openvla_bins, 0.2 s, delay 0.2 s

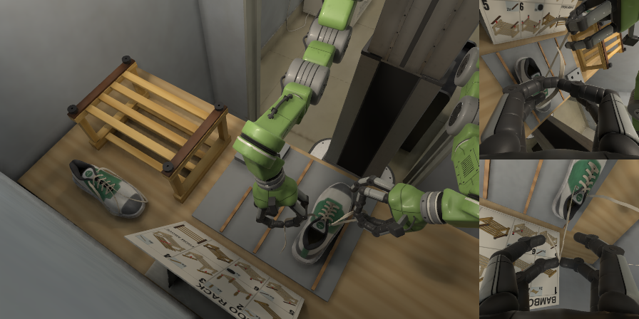R 106 140 796, 28 66 69, 95 -11 -28, 42, tips 18 -27 140, 18 31 147, -18 7 132, -18 -7 132. L 260 108 758, -61 11 78, -38 -91 -17, 0, tips 17 4 129, 18 -6 133, -18 -31 147, -18 38 146. Base. Camera 1024, -4 -49 -87

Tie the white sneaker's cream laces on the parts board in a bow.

127 128 129 128 128 128 85 128 128 128 128 128 128 128 128 128 128 128 128 128 128 128 128 128 128 0 128 128 128 128 128 128 128 128 128 128 128 128 128 128 128
